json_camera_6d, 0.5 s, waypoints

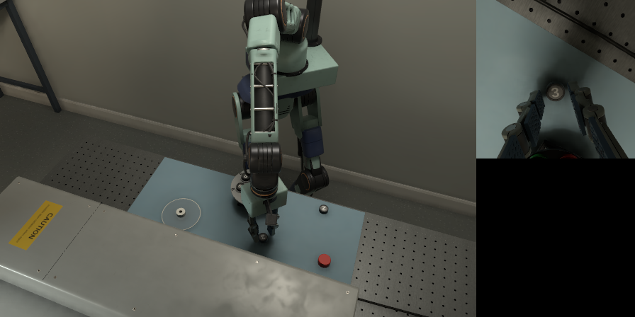R 66 191 1051, 3 69 73, -91 32 -26, 35. Camera 941, -2 -68 -73
{"arm": {"position": [0.066, 0.191, 1.051], "rotation": [0.406, 0.655, -0.638, -0.913, 0.316, -0.257], "gripper": 0.035}}

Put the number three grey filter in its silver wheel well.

{"arm": {"position": [0.066, 0.201, 1.061], "rotation": [0.405, 0.656, -0.637, -0.914, 0.316, -0.256], "gripper": 0.014}}
